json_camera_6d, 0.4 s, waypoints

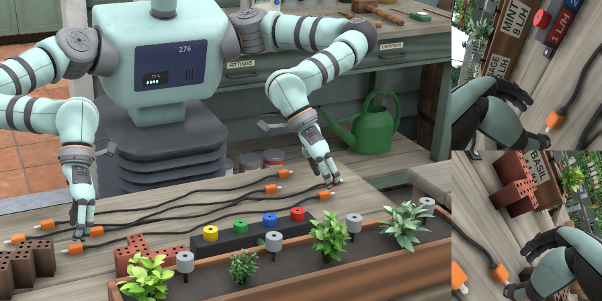R -273 141 1180, -27 92 30, 40 39 -83, 43, tips 13 11 105, 20 67 105, 5 67 105. L 209 56 1370, 31 79 53, -40 -39 83, 45, tips 13 -10 105, 20 -67 105, 5 -68 105. Camera 684, 1 -91 -42
{"right": {"position": [-0.273, 0.141, 1.180], "rotation": [0.874, 0.105, 0.473, 0.403, 0.386, -0.830], "gripper": 0.043, "thumb": [0.013, 0.011, 0.105], "index": [0.020, 0.067, 0.105], "middle": [0.005, 0.067, 0.105]}, "left": {"position": [0.209, 0.056, 1.370], "rotation": [-0.862, 0.467, -0.198, -0.402, -0.392, 0.827], "gripper": 0.045, "thumb": [0.013, -0.010, 0.105], "index": [0.020, -0.067, 0.105], "middle": [0.005, -0.068, 0.105]}}

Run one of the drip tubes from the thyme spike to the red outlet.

{"right": {"position": [-0.274, 0.171, 1.194], "rotation": [0.872, 0.111, 0.477, 0.403, 0.391, -0.828], "gripper": 0.031, "thumb": [0.013, 0.017, 0.105], "index": [0.020, 0.060, 0.105], "middle": [0.005, 0.059, 0.105]}, "left": {"position": [0.208, 0.086, 1.383], "rotation": [-0.872, 0.454, -0.183, -0.380, -0.394, 0.837], "gripper": 0.032, "thumb": [0.013, -0.016, 0.105], "index": [0.020, -0.060, 0.105], "middle": [0.005, -0.060, 0.105]}}
